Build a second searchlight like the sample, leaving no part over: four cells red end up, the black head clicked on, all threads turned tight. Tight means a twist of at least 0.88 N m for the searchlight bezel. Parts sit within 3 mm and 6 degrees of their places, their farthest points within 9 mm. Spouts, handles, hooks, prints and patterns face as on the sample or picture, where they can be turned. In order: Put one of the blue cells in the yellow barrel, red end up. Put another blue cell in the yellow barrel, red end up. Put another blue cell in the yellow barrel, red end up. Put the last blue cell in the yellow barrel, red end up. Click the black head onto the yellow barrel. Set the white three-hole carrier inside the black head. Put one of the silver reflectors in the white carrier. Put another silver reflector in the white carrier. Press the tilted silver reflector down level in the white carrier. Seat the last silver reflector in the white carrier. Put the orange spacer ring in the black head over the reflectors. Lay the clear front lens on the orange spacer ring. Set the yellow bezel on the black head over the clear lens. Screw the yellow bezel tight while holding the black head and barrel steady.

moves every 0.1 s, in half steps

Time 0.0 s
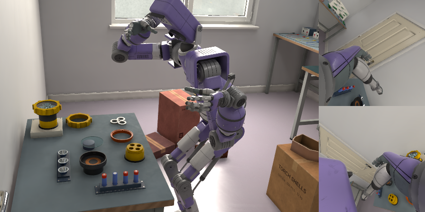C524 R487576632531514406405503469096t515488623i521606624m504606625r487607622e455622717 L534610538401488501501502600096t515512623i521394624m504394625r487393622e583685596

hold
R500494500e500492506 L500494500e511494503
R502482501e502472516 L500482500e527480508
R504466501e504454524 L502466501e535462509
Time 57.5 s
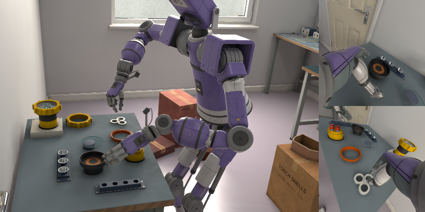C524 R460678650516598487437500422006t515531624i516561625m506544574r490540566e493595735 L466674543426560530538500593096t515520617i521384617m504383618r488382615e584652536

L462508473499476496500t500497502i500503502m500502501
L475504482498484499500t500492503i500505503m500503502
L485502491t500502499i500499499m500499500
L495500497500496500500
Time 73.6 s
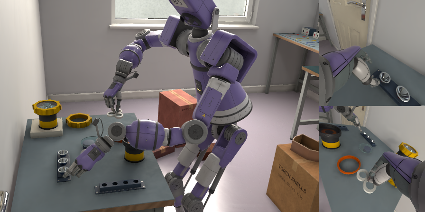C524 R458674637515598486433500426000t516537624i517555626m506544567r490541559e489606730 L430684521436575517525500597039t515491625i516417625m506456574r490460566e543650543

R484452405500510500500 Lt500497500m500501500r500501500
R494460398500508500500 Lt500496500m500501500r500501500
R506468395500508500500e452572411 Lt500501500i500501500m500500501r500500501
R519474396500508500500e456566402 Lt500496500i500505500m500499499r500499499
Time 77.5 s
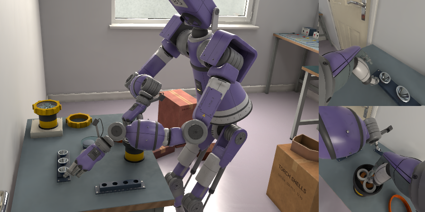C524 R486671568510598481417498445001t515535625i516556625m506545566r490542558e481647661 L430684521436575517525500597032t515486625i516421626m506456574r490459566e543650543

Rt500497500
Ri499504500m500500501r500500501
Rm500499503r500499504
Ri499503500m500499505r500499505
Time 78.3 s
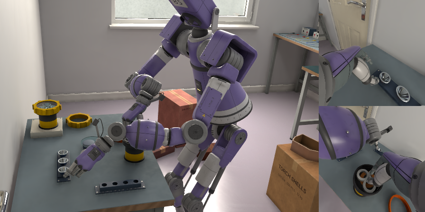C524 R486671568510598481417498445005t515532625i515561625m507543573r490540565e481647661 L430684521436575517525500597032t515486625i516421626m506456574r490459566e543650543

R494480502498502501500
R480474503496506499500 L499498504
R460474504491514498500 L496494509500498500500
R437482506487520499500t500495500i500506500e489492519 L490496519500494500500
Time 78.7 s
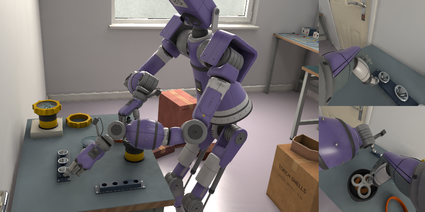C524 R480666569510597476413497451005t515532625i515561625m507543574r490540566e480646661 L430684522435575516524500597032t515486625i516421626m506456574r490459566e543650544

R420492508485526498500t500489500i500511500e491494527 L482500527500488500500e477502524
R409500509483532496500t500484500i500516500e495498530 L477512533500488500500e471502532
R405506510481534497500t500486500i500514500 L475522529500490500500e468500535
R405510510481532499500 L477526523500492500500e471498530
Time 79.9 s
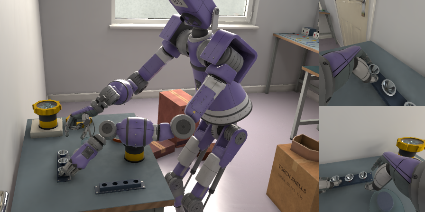C524 R421677572485579441402497521032t515514625i515579625m506543574r490540566e481648666 L422690529434574510515500599020t515478625i515429626m506456574r490459566e533649553

R439548503483528498500 Lt500495500i500506500
R453538504487522499500 Lt500496499i500505499
R469530502491516498500 Lt501495499i501506499m500500497r500500497
R485516500 Lt500494499i500506499
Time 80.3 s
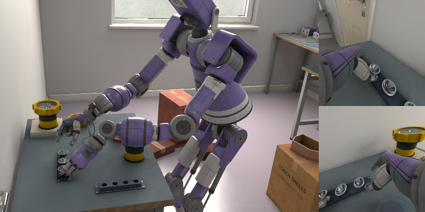C524 R412684573478574437406501534032t515514625i515579625m506543574r490540566e483650661 L422690529434574510515500599015t515475624i515434625m506456574r490459566e533650553

Li500505499m500500497r500500497
R500502500 Lm500500497r500500497
Lt500497499i500503499
Lm500500498
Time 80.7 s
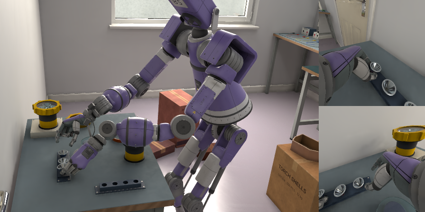C524 R412685573477574437406501535032t515514625i515579625m506543574r490540566e483650660 L422690529434574510515500599009t515470624i515438625m506456569r490459561e533650553

Lt500499500i500501500m500501500
Lt500501500i500499500m500500501r500500501
hold
Lt500502500i500498500
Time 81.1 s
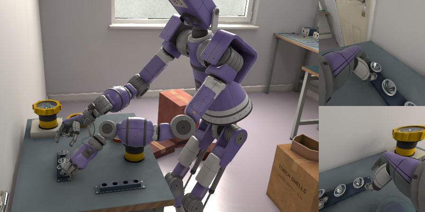C524 R412685573477574437406501535032t515514625i515579625m506543574r490540566e483650660 L422690529434574510515500599010t515472624i515437625m506456570r490459562e533650553

Lt500503500i500497500
Lt500504500i500496500
Lt500509500i499490500m500500502r500500502
Lt500511501i499487501r500500503
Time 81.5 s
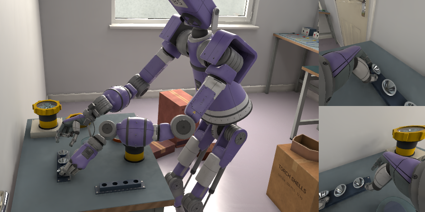C524 R412685573477574437406501535032t515514625i515579625m506543574r490540566e483650660 L422690529434574510515500599020t515478624i515430625m506456571r490459563e533650553

Lm500500502
Lt500506500i500494500m500500502r500500502
hold
Lm500500502
hold
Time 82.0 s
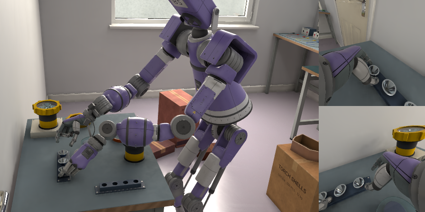C524 R412685573477574437406501535032t515514625i515579625m506543574r490540566e483650660 L422690529434574510515500599032t515485624i515421625m506456574r490459565e533650553

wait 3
L502498499
L506494498
L512488497
L514484498
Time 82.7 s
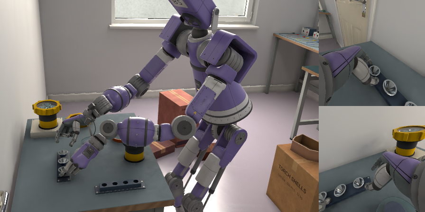C524 R412685573477574437406501535032t515514625i515579625m506543574r490540566e483650660 L423689529434575510515500599032t515486624i515421625m506456574r490459565e534650553

L516480498
L516480498
L514486496
L508492500
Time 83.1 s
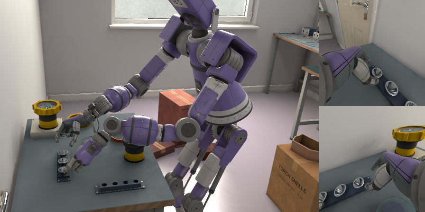C524 R412684573477574437406501535032t515514625i515579625m506543574r490540566e483650660 L427685529434574510515500599032t515486624i515421625m506456574r490459565e538652551

hold
hold
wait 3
L496502499
L492506500
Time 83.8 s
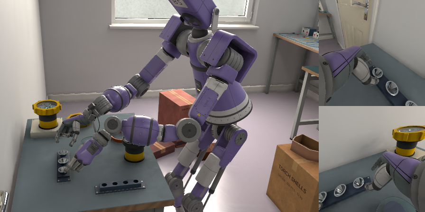C524 R412685573477574437406501535032t515514625i515579625m506543574r490540566e483650660 L427685529434574510515500599032t515486624i515421625m506456574r490459565e538652551

L488514503
L485518504
L483518505
L484518502t500497500i500503500
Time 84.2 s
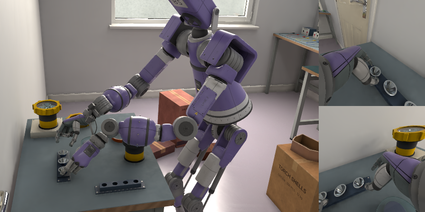C524 R412685573477574437406501535032t515514625i515579625m506543574r490540566e483650660 L424688529434574510515500599032t515486624i515421625m506456574r490459565e535651553

L488514503t500495500i500505500
L494506500t500495500
Lt500496500i500505500
Lt500496500i500504500
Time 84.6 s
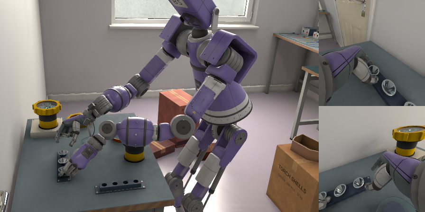C524 R412684573477574437406501535032t515514625i515579625m506543574r490540566e483650660 L422690529434574510515500599025t515481624i515426625m506456574r490459565e533650554

Li500504500
Lt500497500i500504500
Lt501500500i500501500
Lt501497499i501503499m500500498r500500499
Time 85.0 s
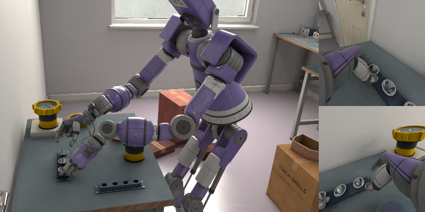C524 R412685573477574437406501535032t515514625i515579625m506543574r490540566e483650660 L422690529434574510515500599021t515479624i515429625m506456574r490459565e533650554

Lt500496499i500504499m500500497r500500497
L500494500
L501486502t500497500i500503500m500500497r500500497
L505470503m500500497
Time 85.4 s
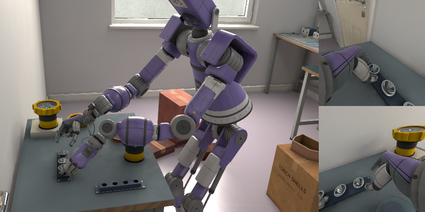C524 R412685573477574437406501535032t515514625i515579625m506543574r490540566e483650660 L422688529434574510515500599017t515476624i515432625m507456571r490459563e533650553

L512454507t500498500i500502500m500500497r500499498e513502488
L525442516500498500500e524504479
L538436527500496500500t500497500i500503500e532508479
L555442537500496500500e540518488
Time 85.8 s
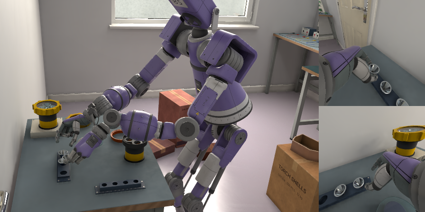C524 R412685573477574437406501535032t515514625i515579625m506543574r490540566e484650660 L427677533434574509514500599016t515475624i515433625m507456568r490458561e538651550

L570446546500496500500t500497500e548524496
L579458550500496500500t500497500i500503500e553528505
L579466552500496500500e552526509
L582476555500496500500i500504499e553526513
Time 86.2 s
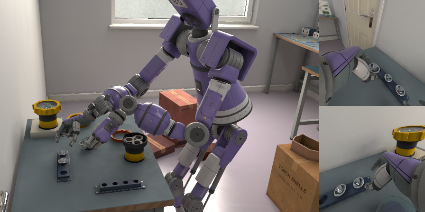C524 R412684573477574437406501535032t515514625i515579625m506543574r490540566e484650660 L443668543433574507511500599014t515474624i515434625m507456568r490458561e548656551

L584482555500496500500t500496499i500505499e552524516
L587486556500496500500e554522519
L587490556500496500500e553520521
L587496558500496500500i501504499e554518525
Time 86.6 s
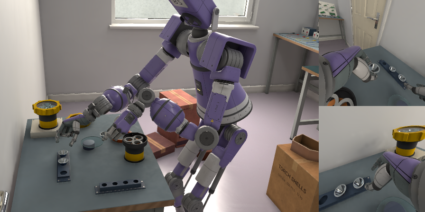C524 R412684573477574437406501535032t515514625i515579625m506543574r490540566e483650660 L461664555433574505508501600013t515473624i515435625m507456568r490458561e560661554

R500500500500502500500 L585502557500494500500e554518525
L578502552e550514524
R500500500 L567504545501496498500e545510523
L547504531e533506516
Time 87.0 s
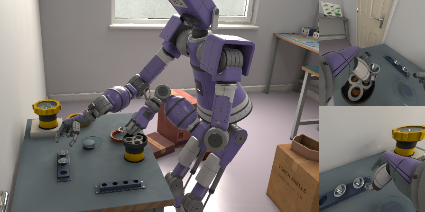C524 R412684573477574437407501535032t515514625i515579625m506543574r490540566e484650660 L477664565433574503505500600013t515473624i515435625m507456568r490458561e570664559

L530504519500498500500
L513504509
hold
hold
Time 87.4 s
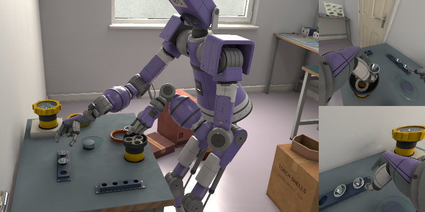C524 R412684573477574437407501535032t515514625i515579625m506543574r490540566e484650660 L481665568433574503504500600013t515473624i515435625m507456568r490458561e573664561

L500500500
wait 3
L500502500
L502504499
L504508499
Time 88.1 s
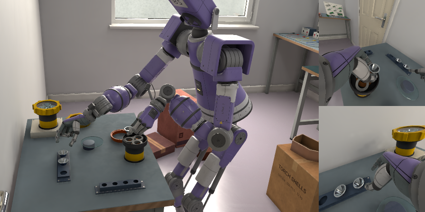C524 R412684573477574437407501536032t515514625i515579625m506543574r490540566e484650660 L481665568433574503504500600013t515473624i515435625m507456568r490458561e574664561

L504518501
L502526501
L500526500
L500524500
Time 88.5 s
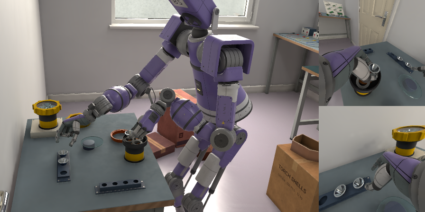C524 R412684573477574437407501536032t515514625i515579625m506543574r490540566e484650660 L481670568433574503504500600013t515473624i515435625m507456568r490458561e577664561

L500516500
L500508500
hold
hold
hold
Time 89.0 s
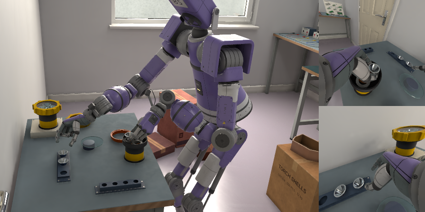C524 R412684573477574437407501536032t515514625i515579625m506543574r490540566e484650660 L482672568433574503504500600013t515473624i515435625m507456568r490458561e578664561

R503500505 Lt500498500i500502500
R507498513500502500500 Lt500499500i499500500
R512498524500504500500 Lt500501500i500499500
R517498533501504502500 Lt500502500i500498500
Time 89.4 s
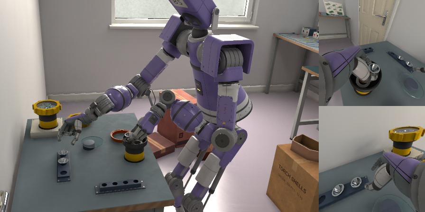C524 R413684575476574437407501537032t515514625i515579625m506543574r490540566e485651662 L482672568433574503504500600014t515474624i515434625m507456568r490458561e578664561

R520500538500506500500 Lt500503500i500497500
R520498536500506500500 Lt500503500i500497500
R514498529 Lt500507500i500490500m500500502r500501502
R508498516500502500500 Li500489500r500501504
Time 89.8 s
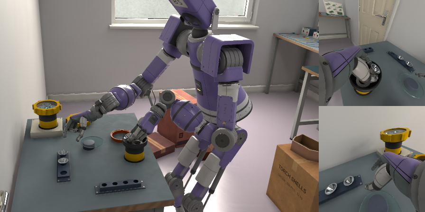C524 R417684583473574438408500540032t515514625i515579625m506543574r490540566e488653669 L482672568433574503504500600019t515478624i515430625m507456568r490459561e578664561

R504500507 L500498500i500492500m500500505r500501504
L498492501i500498500r500500503
L493482498500502500500t500501500r500500502e483498492
R500500500 L483474492m500500502
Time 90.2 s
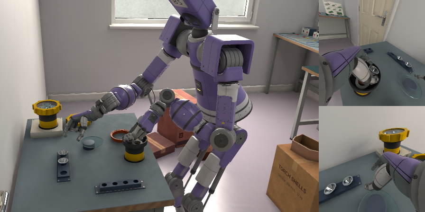C524 R417684584473574439409500541032t515514625i515579625m506543574r490540566e488654670 L481669568433574503505500600028t515482624i515423625m507456573r490459565e576664560

L463474483500506500500
L440478474500508500500t500503500i499498500
R500500500 L416486464500512500500e438488475
L405498459500514500500i500498500e436482467
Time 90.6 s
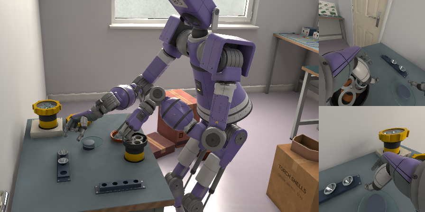C524 R417684584473574439409500541032t515514625i515579625m506543574r490540566e488654670 L467666562433574508511500599031t515485624i515422625m507456574r490459566e566663557

L397506454500516500500e438478468
L395514455500516500500e439476472
L400522456500516500500e442476476
L400530456500514500500e443474480
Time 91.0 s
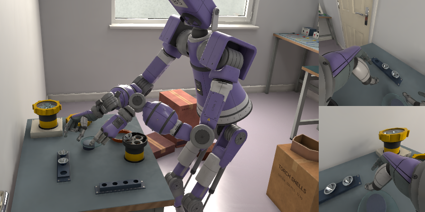C524 R417684584473574439409500541032t515514625i515579625m506543574r490540566e488654670 L445670553435575515523500597031t515485624i515421625m507456574r490459566e553658551

L404538457500514500500e447474485
L409546460501514502500e448472491
L423554466501514502500
L437552471500512500500
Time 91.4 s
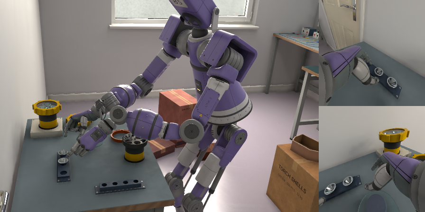C524 R417684584473574439409500541032t515514625i515579625m506543574r490540566e488653670 L429678545436574521531500595031t515485624i515421625m507456574r490459566e542652549

L460542481500508500500
L476528488500506500500
L491514496
L498506499
